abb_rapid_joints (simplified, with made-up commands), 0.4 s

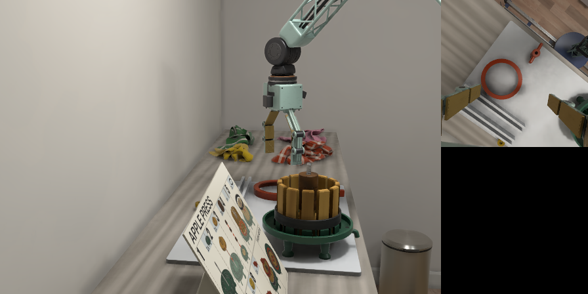R joints 33 39 96 1 46 117, 703 -437 145, -1 2 -100, -49 87 2, 176. Torso joints 157. Base. Camera 638 1205 558, 15 -96 -22, -99 -16 -1
MoveAbsJ [33.2,39.0,95.8,0.7,46.5,117.0], v10, fine, tool0;
g_MoveTo 176.0;
Set_torso [157.5];
Set_base [0.0,0.0,0.0];

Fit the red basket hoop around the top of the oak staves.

MoveAbsJ [35.5,45.7,93.1,-0.2,41.3,115.3], v300, fine, tool0;
Set_base [0.0,0.1,0.0];
